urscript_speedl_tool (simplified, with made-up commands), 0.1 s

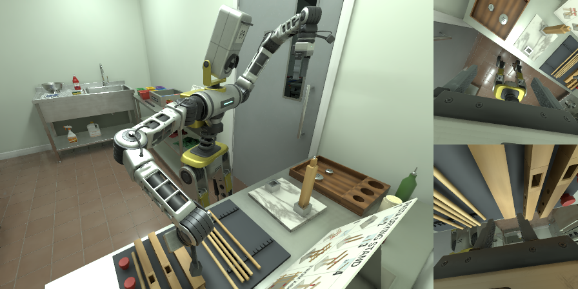R -115 526 424, -34 80 50, -83 0 -56, 45. L 349 102 876, 0 100 0, -58 0 -82, 110. Base. Camera 602, 0 44 90, 100 0 0

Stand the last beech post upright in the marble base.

right: speedl(in_tool([0.003, 0.008, 0.003, 0.00, 0.00, 0.00]), a=5)
right: rq_move(151)
left: speedl(in_tool([0.000, 0.000, 0.000, 0.00, 0.00, 0.00]), a=5)
left: rq_move(0)
set_base([0.000, 0.000, 0.00])
